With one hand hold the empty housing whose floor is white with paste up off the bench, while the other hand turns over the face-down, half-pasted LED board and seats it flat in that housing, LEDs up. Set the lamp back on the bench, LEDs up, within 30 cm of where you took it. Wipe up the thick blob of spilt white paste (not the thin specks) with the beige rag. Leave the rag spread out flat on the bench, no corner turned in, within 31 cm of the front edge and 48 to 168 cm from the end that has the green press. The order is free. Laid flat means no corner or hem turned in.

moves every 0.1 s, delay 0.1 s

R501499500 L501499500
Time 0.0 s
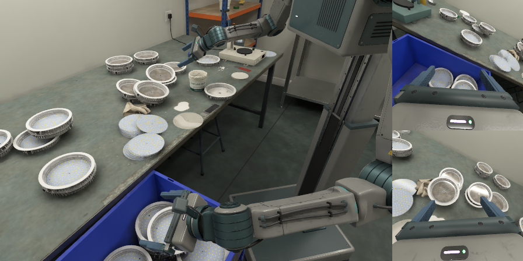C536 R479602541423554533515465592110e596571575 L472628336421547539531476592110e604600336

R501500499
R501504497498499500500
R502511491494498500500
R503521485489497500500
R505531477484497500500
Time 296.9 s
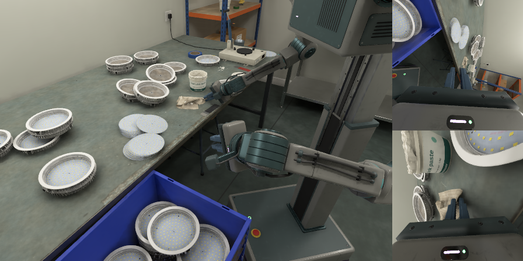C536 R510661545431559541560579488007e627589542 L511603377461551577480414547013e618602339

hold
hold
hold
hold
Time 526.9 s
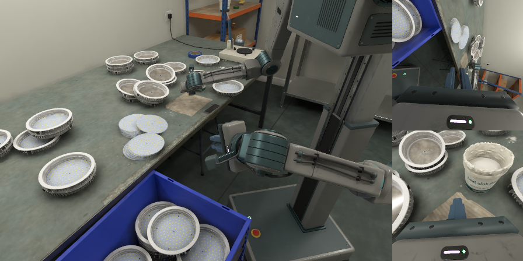C536 R486655557483562576597500522000e584603528 L511603377461551577480414547013e618602339

R499513522
R500513518
R500510514
R500507510
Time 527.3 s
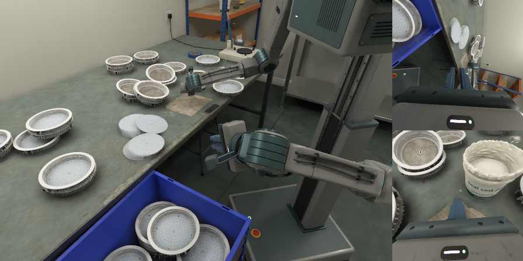C536 R485659565483562577597500522000e582602532 L511603378461551577480414547013e618602339

R499504509
R499502508
R499501509
R499500508
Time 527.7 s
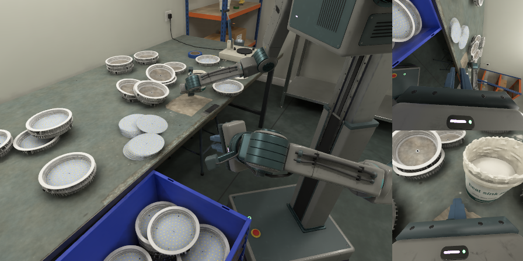C536 R484662568483562577597500522000e581602533 L511603377461551577480414547013e618602339

R500501507
R500502505
R500503504
R499503504
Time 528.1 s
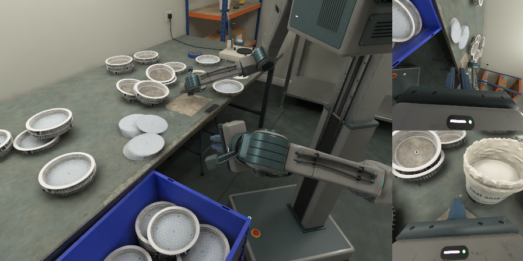C536 R484662570483562577597500522000e580601534 L511603377461551577480414547013e618602339

R498502504
R498499504
R498494502
R500487498499499500500
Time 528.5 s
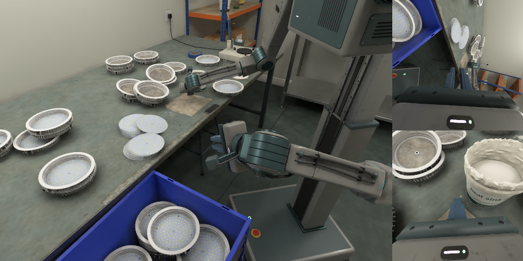C536 R483662571483561577597500522000e579601534 L511603377461551577480414547013e618602339

R502478492499497500500
R507472483498494499500
R511469472496489499500
R515470463494485498500
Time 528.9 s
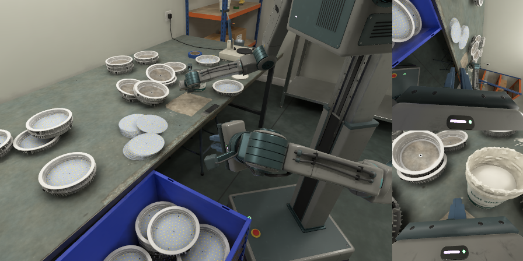C536 R483657569481563576597500525000e582600537 L510603378461551577480414547013e618602339

R517470455493481498500
R520473451493479497500
R523476447493477497500
R527481445493476496500
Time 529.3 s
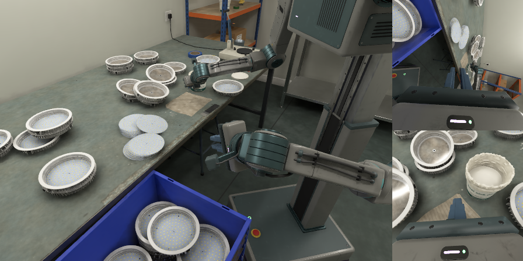C536 R488648556469568567591500542000e593599539 L511603378461551577480414547013e618602339

R530486443494476496500
R531490442495476496500
R532493443496477497500
R528494451496479498500
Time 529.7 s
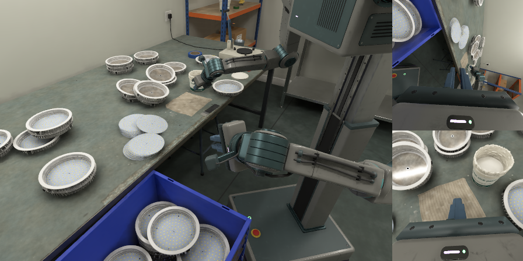C536 R498643539457574552576499564000e608598537 L511603378461551577480414547013e618602339

R523495462497484498500
R515496475498489499500
hold
hold
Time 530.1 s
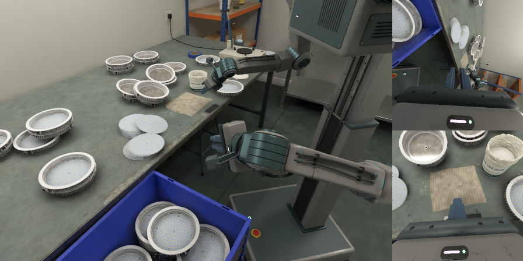C536 R505641525449576540562500578000e619598531 L511603377461551577480414547013e618602339

hold
hold
hold
R504494495501499501540 L501499500500500500540
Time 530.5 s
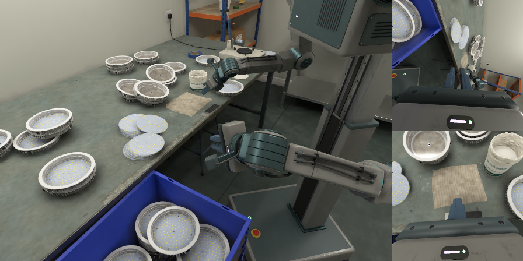C536 R506641524449577539560500580000e621598530 L511603377461551577480414547013e618602339

R507489490502499502540 L501499500500500500540
R513479480503498505540 L501499500500500500540
R518471472505498507540 L502499500500500500540
R523464466506497508540 L502499500500500500540
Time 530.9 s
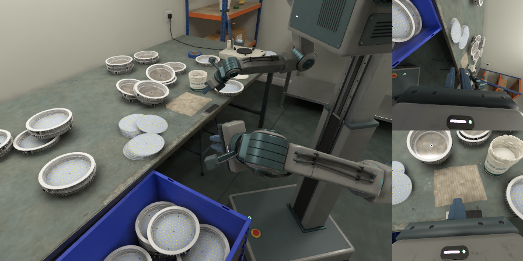C536 R508638520446574539559500581018e626598522 L510603378461551577480414547013e618602339

R523463465507497509531 L502499500500500500540
R520468471506497508500 L501499500500500500540
R514476479505498506500 L500499500500500500540
R508485489 L500498501500500500521
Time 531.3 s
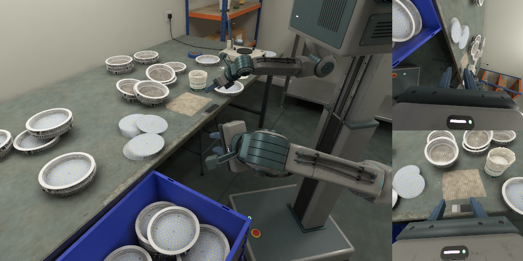C536 R515628510439567542557500582060e637597505 L511603377461551577480414547040e618602339

hold
hold
R501499501 L501499501
hold
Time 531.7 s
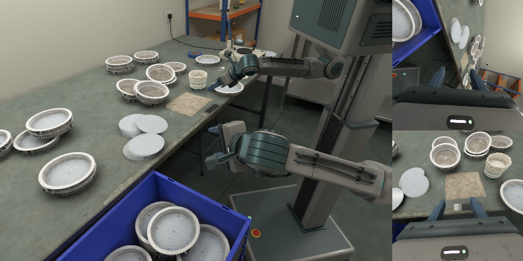C536 R517625507437565543556500583060e641595497 L511603377461551577480414547061e618602339

hold
R501499500
hold
hold
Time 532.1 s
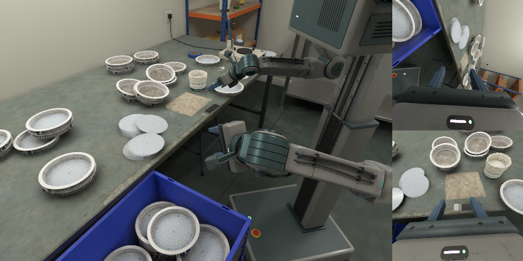C536 R517625507437565543556500583060e641595497 L511603377461551577480414547061e618602339

hold
hold
hold
hold
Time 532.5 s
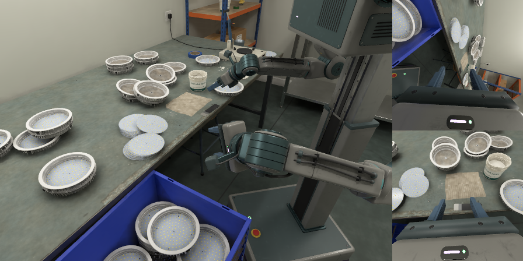C536 R517625507437565543556500583060e641595497 L511603377461551577480414547061e618602339

hold
hold
hold
hold
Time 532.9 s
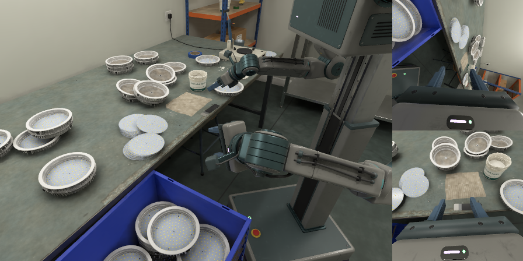C536 R517625507437565543556500583060e641595497 L511603377461551577480414547061e618602339

hold
hold
hold
hold
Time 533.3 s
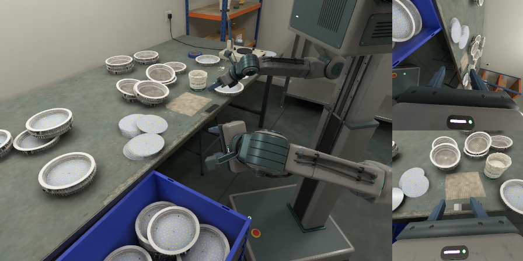C536 R517625507437565543556500583060e641595497 L511603377461551577480414547061e618602339

done
